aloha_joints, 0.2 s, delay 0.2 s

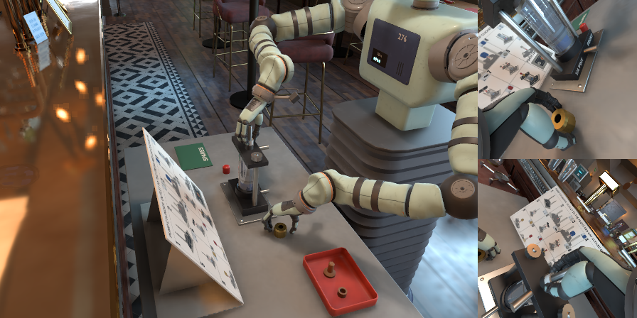R joints 73 36 -74 104 67 -84 94, 479 -3 221, 0 0 -100, 94 33 0, 14, tips 13 25 105, 20 52 105, 6 52 106. L joints 32 47 -61 98 41 -49 49, 438 160 19, 0 0 -100, -86 50 0, 47, tips 13 -9 104, 20 -69 105, 5 -69 106. Torso joints 351. Base. Camera 783 818 750, -26 -78 -56, -95 31 1
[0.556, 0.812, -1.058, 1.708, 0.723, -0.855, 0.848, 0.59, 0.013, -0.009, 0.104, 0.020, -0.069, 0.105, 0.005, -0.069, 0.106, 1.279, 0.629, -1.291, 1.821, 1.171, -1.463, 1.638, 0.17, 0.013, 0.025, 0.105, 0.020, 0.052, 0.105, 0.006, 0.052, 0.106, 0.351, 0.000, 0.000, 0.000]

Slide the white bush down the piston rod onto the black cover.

[0.556, 0.812, -1.058, 1.707, 0.724, -0.855, 0.848, 0.41, 0.013, -0.016, 0.104, 0.020, -0.061, 0.105, 0.005, -0.061, 0.105, 1.278, 0.629, -1.291, 1.819, 1.170, -1.461, 1.636, 0.22, 0.013, 0.023, 0.105, 0.020, 0.054, 0.105, 0.006, 0.053, 0.106, 0.351, 0.000, 0.000, 0.000]
